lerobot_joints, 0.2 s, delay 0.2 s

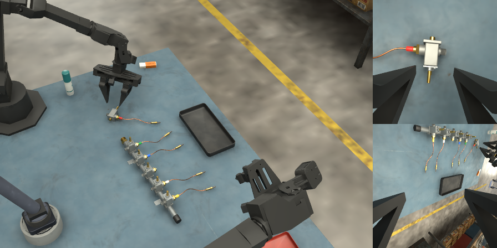R joints 6 -3 102 44 76 -8, 414 -297 239, 8 69 -72, -10 72 68, 66. L joints 21 13 110 17 70 55, 353 299 49, -30 -18 -94, -66 75 6, 42. Camera -7 -686 1050, 37 57 -73, 85 -53 2
{"right_j1.pos": 5.5, "right_j2.pos": -3.1, "right_j3.pos": 101.7, "right_j4.pos": 44.4, "right_j5.pos": 75.6, "right_j6.pos": -8.0, "right_grip.pos": 100, "left_j1.pos": 20.9, "left_j2.pos": 13.4, "left_j3.pos": 110.2, "left_j4.pos": 17.0, "left_j5.pos": 70.0, "left_j6.pos": 54.8, "left_grip.pos": 64}

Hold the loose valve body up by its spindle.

{"right_j1.pos": 5.5, "right_j2.pos": -3.1, "right_j3.pos": 101.9, "right_j4.pos": 44.6, "right_j5.pos": 75.4, "right_j6.pos": -8.1, "right_grip.pos": 100, "left_j1.pos": 20.7, "left_j2.pos": 13.7, "left_j3.pos": 110.6, "left_j4.pos": 17.4, "left_j5.pos": 68.8, "left_j6.pos": 53.9, "left_grip.pos": 39}
